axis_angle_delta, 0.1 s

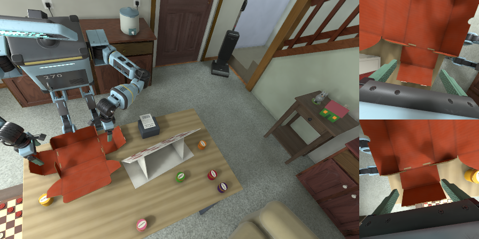R 546 -192 123, -1 13 -99, 100 6 0, 110. L 529 143 124, 1 -14 -99, -100 -6 0, 110. Base. Camera 1197 115 1075, -49 40 -78, 44 88 17

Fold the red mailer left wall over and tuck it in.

right position: 0.0 0.0 -0.1; rotation: -0.53 0.85 0.00 0.2
left position: 0.0 0.1 -0.1; rotation: 0.48 0.88 -0.06 0.3
base: 0.0 0.0 0.0
